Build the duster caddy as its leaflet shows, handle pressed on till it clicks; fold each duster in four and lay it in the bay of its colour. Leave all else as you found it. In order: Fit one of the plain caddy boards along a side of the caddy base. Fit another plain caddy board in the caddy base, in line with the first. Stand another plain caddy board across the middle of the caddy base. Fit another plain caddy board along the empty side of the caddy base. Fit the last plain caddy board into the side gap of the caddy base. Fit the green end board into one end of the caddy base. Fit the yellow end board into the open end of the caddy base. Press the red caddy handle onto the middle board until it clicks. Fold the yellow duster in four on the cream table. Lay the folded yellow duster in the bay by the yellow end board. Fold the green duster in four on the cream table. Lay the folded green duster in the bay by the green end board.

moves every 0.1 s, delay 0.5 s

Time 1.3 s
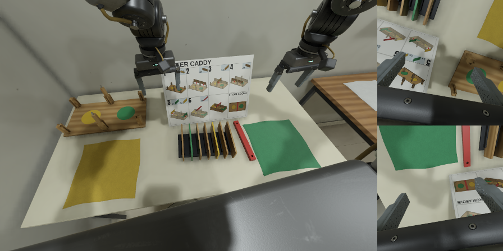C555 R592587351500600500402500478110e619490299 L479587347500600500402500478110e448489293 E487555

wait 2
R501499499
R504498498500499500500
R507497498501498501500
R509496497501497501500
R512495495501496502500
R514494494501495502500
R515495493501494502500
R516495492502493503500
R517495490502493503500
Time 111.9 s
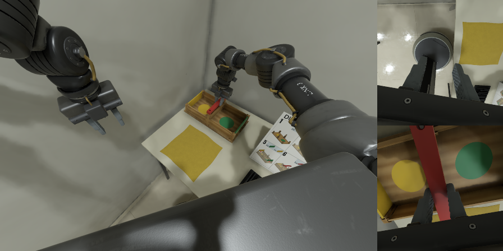C555 R550657399500600500575500434023e570563346 L449585306500600500582500557043e394497282 E484555

R500508501
R500510501
R500513501
R500513501
hold
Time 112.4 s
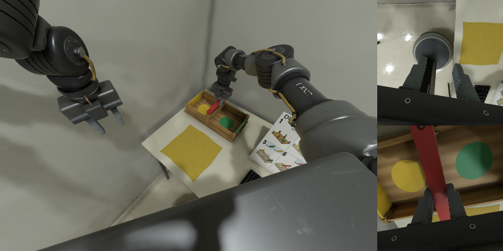C554 R550658399500600500575500434023e570563347 L449585306500600500582500557043e394497282 E484555

R500512501
R500508501
R500505501
R500501501
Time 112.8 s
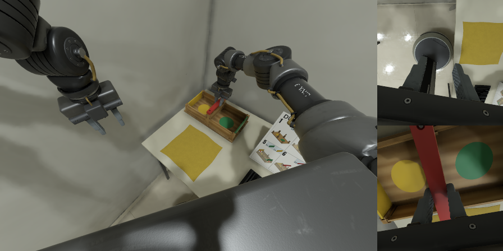C554 R550658400500600500575500434023e569564348 L449585307500600500582500557043e394497283 E484555

R500499501
hold
hold
hold
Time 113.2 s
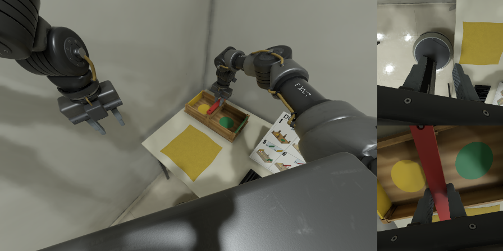C554 R550658399500600500575500434023e570563347 L449585306500600500582500557043e394497282 E484555

R500498501
R500496501
hold
hold
hold
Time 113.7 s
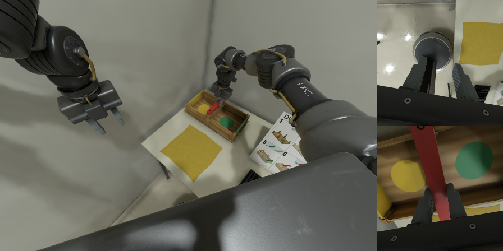C555 R550658399500600500575500434023e571563346 L449585306500600500582500557043e394497282 E484555

hold
hold
R499498499
R499500499500500500521
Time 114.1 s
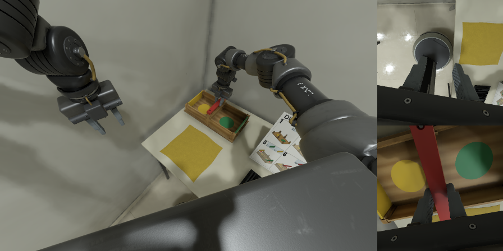C555 R550658399500600500575500434023e571563346 L449585306500600500582500557043e394497281 E484555

hold
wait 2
R501499500
R501488500
R500475498500499500500
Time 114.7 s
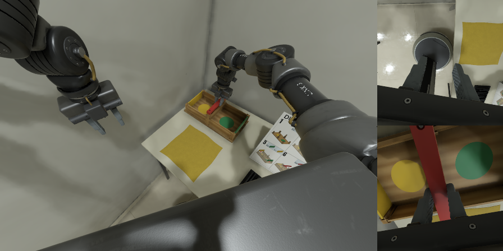C555 R550658399500600500575500434024e570563346 L449585306500600500582500557043e394497282 E484555

R496468490500494500500e518473501
R492468481500488499500e521471499
R489470475500485500500e523473498
R488472472500484500500e520476496
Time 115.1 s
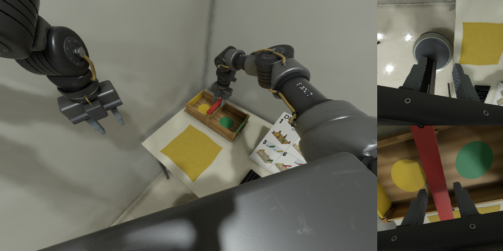C555 R550657399500600500575500434044e571562346 L449585306500600500582500557043e394497282 E484555

R489473472499483500500e517477496
R488475474499483500500e511475496
R490479478499487500500e505477497
R493484483499491500500e502483498
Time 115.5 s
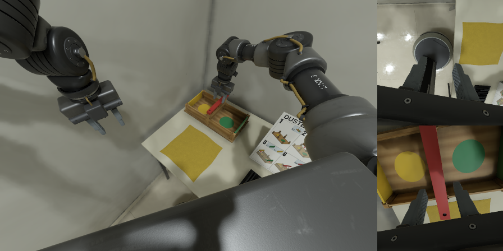C555 R548644394500600500582500443044e580550346 L449585306500600500582500557043e394497282 E484555

R496493490499495500500e500492499
hold
hold
hold
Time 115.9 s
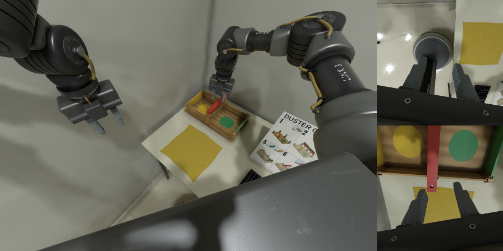C555 R543632382500600501594500465044e585539344 L449585306500600500582500557043e394497282 E484555

B500500499
B500500489
B500500472
R503500500 L502500500 B500500457
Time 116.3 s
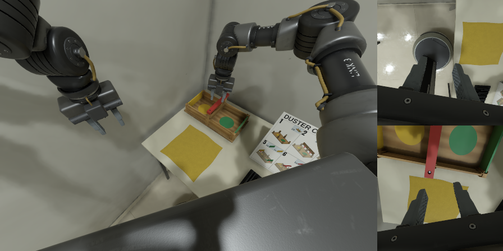C555 R541630379500600500595500470044e586538344 L449585306500600500582500557043e394497282 E484555

B500500452
B500500459
B500500476
hold
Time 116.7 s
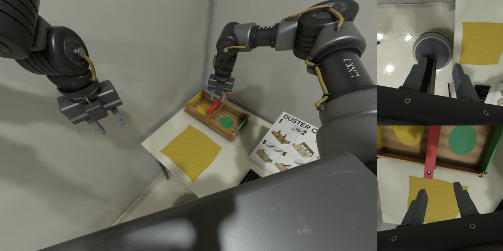C555 R542630379501600500595499470044e588538343 L449585306500600500582500557043e396497284 E484555

R493498498
hold
hold
hold
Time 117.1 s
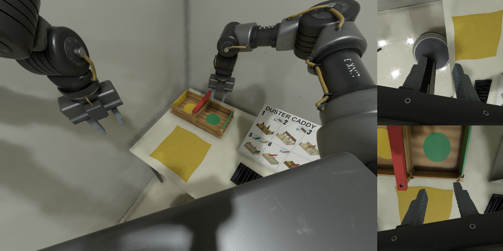C555 R541630379500600500595500470044e585538343 L448585306499600500582501557043e393497282 E484555

R504501501
L501499500
hold
hold
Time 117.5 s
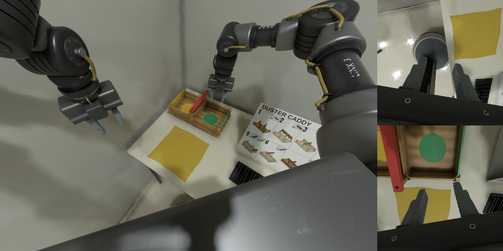C555 R542629379500600500595500470044e587538344 L449585306500600500582500557043e395497282 E484555

hold
R497507492500495500500 L503513506500499500500
R494515483500490500500 L507527513500497500500
R491522476500486500500 L509539519500495500500
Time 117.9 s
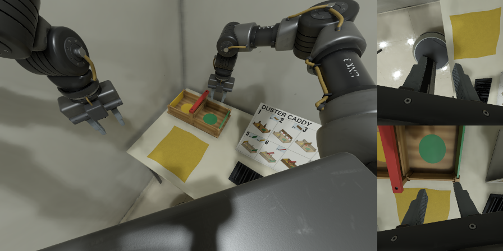C555 R541630379500600500595500470044e585538344 L448585306500600500582500557043e394497282 E484555

R488525473500483500500 L509546523500494500500
R486526471500481500500 L508549523500495500500
R485526469500481500500 L508549523501495500500e516535525
R486525469500482501500 L509548522501494500500e517534522
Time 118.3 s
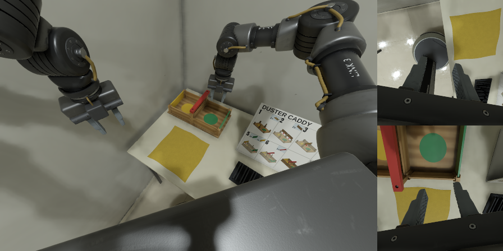C554 R540632377500600500597500475044e586539345 L449589308500600500582500558043e396501286 E484555

R487525469499482501500 L510548522501494500500e517537521
R488526469499482500500 L510548523501494500500e517538519
R487526470500481500500 L510549524501494500500e519540517
R486526470500481500500 L509550523501495500500e518539514
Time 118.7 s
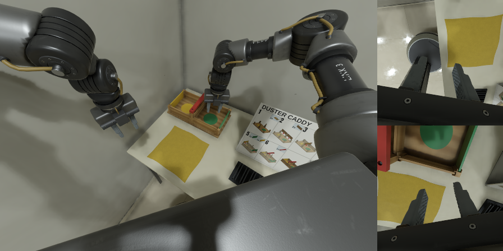C555 R536641366501600500600499497044e585543345 L453606316500600499578501563043e400512295 E484555

R485526470500482500500 L509549523501495500500e520539512
R487525470500482500500 L509548523501494500500e521539510
R487526469500482500500 L509549523501494500500e523541508
R487526469500482501500 L510549523501494500500e526541506
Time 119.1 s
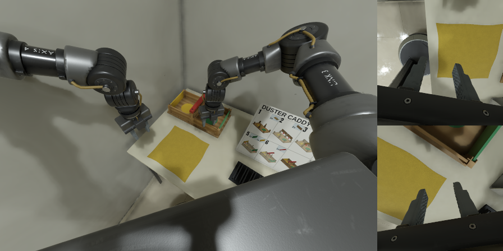C555 R529654352500600500596500528044e579552346 L457629327499600499571501570043e410532306 E484555

R487526469500481501500 L510549523501494500500e528541503
R486526470500481500500 L509549524501494500500e531541500
R487524472500483500500 L509546523501495500500e533545497
R489520476500486500500 L508538519501496500500e530542494
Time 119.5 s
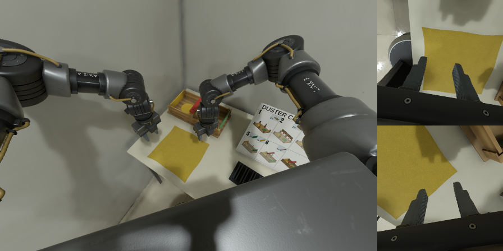C555 R523665339501600500585500553044e570561347 L461651337499600499565501576043e420550310 E484555

R492514482500490500500 L505527513501497500500
R496508489500494500500 L503515507501498500500
hold
L500500501
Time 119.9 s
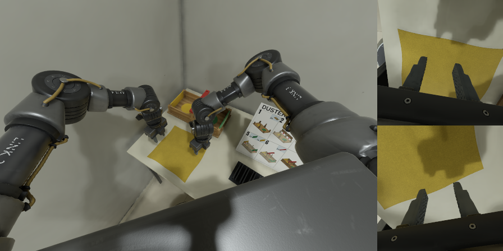C555 R518675327500600500569500572044e563568346 L465669345499600499559501581043e429563311 E484555

hold
R500501500 L500501500
R502508500e505510498 L501508500
R503515499e510519495 L502515499500501499500e505517495
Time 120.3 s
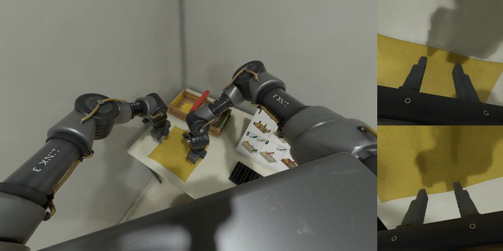C555 R514682319500600500556500583044e556575344 L467682351499600500555501584043e440577309 E484555

R503517499 L502516499
R501513500 L500512500
R499508500 L499508501
R499503500500499501489 L498504500501500500489
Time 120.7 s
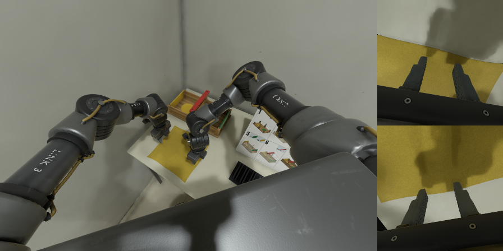C555 R514682319500600500556500583044e557575344 L467682351499600500555500584043e440577309 E484555

R498502501 L498502500
R499502501500500500490 L498502501500500500490
R499502501500500500490 L498502501
R498502502500500500490 L498502501500500500490
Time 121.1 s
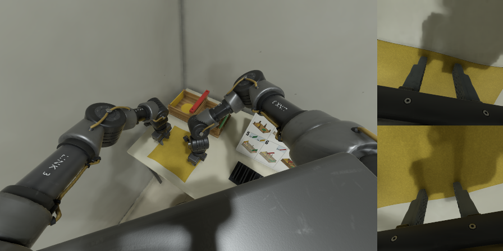C555 R515688319500600500557500582044e558582342 L468688351500600500556500583043e444583307 E484555

R498502502500500500490 L498502502500500500490
R499502501500500500490 L497502502500500500490
R499502501500501500490 L498502501500500500490
R499502501500501500492 L499502500500500500490
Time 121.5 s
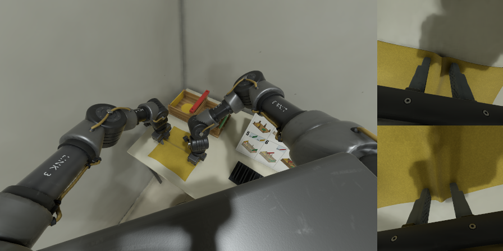C555 R515688320500600500556500583034e559582342 L467688352500600500556500583033e443583307 E484555

L499502500500500500490
R500502501500500500495 L499502500500499500490
R500502501500500500495 L499502500500499500493
L499502500500500500494
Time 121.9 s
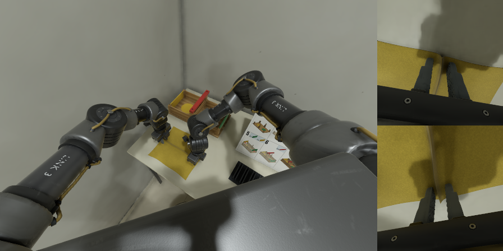C555 R514688320500600500556500583013e558582342 L467688352500600500556499583023e444583307 E484555

hold
hold
hold
hold
